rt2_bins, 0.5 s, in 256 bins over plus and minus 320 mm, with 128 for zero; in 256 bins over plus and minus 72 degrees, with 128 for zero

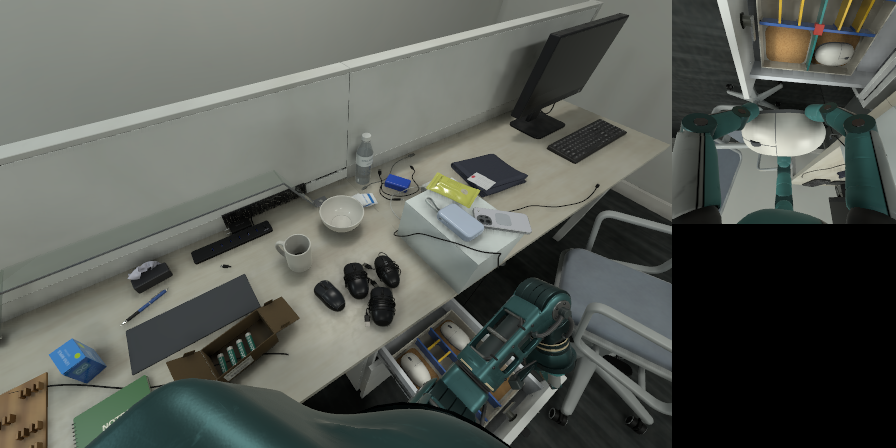R 544 -148 826, 40 -10 -91, 60 78 18, 66, tips 0 -42 152, 32 19 152, -39 23 152. Base. Head 41 49. Camera 89 51 1515, 49 43 -76, 66 -75 0

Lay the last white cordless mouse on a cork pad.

0 128 128 115 128 128 128 166 128 128 128 128 128 128 128 128 128 128 128 128 128 128
